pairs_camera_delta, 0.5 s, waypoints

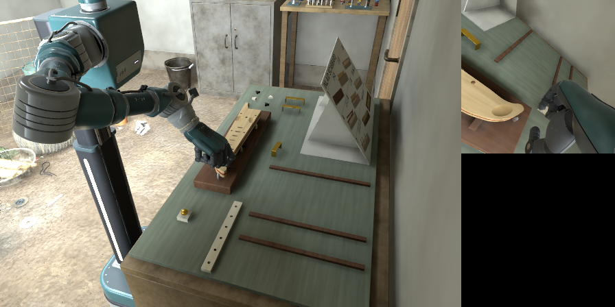R -43 34 974, 3 81 59, 94 17 -28, 19, tips 16 21 107, 17 67 108, 6 43 74, -10 41 66, -21 39 60. Base. Camera 700, -4 -81 -59

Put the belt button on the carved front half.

position x=-71 y=+87 z=-48 rotation rx=+0.5 ry=+0.1 rz=-0.2 grip=-6 thumb thumb_x=+1 thumb_y=+5 thumb_z=+0 index index_x=+0 index_y=-2 index_z=+0 middle middle_x=+0 middle_y=+0 middle_z=+0 ring ring_x=+0 ring_y=-1 ring_z=+0 little little_x=+1 little_y=+0 little_z=+0
